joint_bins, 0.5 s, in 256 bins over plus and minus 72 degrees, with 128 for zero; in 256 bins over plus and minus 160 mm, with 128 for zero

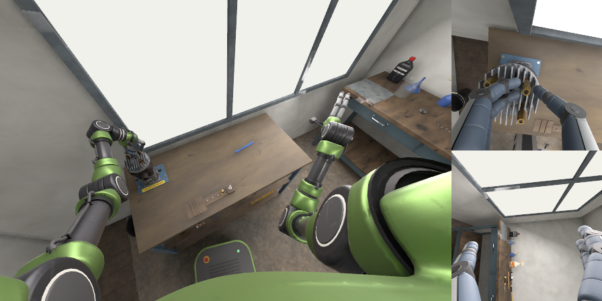R joints 40 10 121 0 -81 0, 547 -613 536, 77 -64 0, 0 0 100, 126, tips 0 -87 139, 12 86 140, -12 85 140. L joints 19 45 45 40 -86 88, 724 364 277, 7 3 -100, 33 -94 0, 20, tips 0 19 146, 12 -18 147, -12 -18 146. Torso joints 834. Base. Camera 106 -15 1029, 56 -12 -82, -22 -98 0

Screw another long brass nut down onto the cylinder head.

128 128 128 128 128 128 254 128 128 128 128 128 128 128 128 128 122 114 152 86 166 230 42 128 128 128 128 128 128 128 128 128 128 128 128 128
